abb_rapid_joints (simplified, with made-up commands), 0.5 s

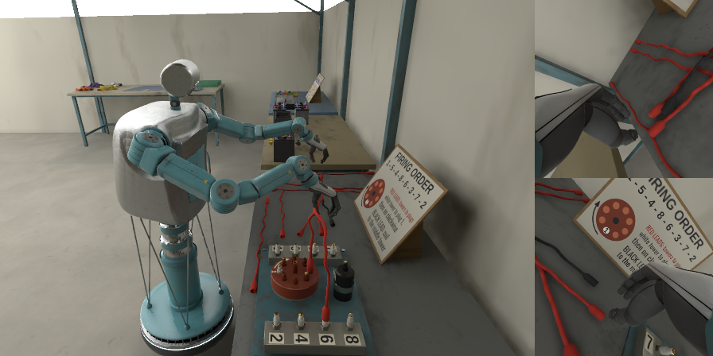R joints 70 12 -53 69 29 -75 33, 665 -89 84, 1 -6 -100, 99 16 0, 32, tips 15 23 125, 21 70 126, 4 70 126. L joints 53 46 -28 76 37 -70 8, 624 461 82, -1 20 -98, -100 -4 0, 27, tips 16 -26 124, 21 -68 126, 5 -68 126. Torso joints 270. Base. Camera 646 -1150 699, -16 90 -41, 98 17 -2
T_ROB_R: MoveAbsJ [69.8,11.8,-52.9,69.2,28.7,-74.8,32.8], v10, fine, tool0;
T_ROB_R: g_MoveTo 31.6;
T_ROB_R: Set_thumb [15.3,23.4,124.8];
T_ROB_R: Set_index [20.8,70.0,125.9];
T_ROB_R: Set_middle [3.8,69.9,125.8];
T_ROB_L: MoveAbsJ [53.4,46.1,-27.5,76.5,36.9,-70.1,7.6], v10, fine, tool0;
T_ROB_L: g_MoveTo 27.1;
T_ROB_L: Set_thumb [15.7,-26.0,124.2];
T_ROB_L: Set_index [20.8,-67.9,125.5];
T_ROB_L: Set_middle [4.5,-68.4,125.6];
Set_torso [269.7];
Set_base [0.0,0.0,0.0];

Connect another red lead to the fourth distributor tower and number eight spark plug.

T_ROB_R: MoveAbsJ [68.9,11.8,-53.3,69.2,27.8,-73.9,33.0], v20, fine, tool0;
T_ROB_R: g_MoveTo 31.8;
T_ROB_R: Set_thumb [15.4,23.2,124.8];
T_ROB_R: Set_index [20.7,70.1,125.9];
T_ROB_R: Set_middle [3.8,70.0,125.7];
T_ROB_L: MoveAbsJ [52.5,45.8,-27.8,76.4,35.9,-69.0,8.1], v20, fine, tool0;
T_ROB_L: Set_thumb [15.4,-25.2,124.2];
T_ROB_L: Set_index [20.8,-67.4,124.8];
T_ROB_L: Set_middle [4.5,-68.3,125.7];
Set_base [0.0,0.1,0.0];
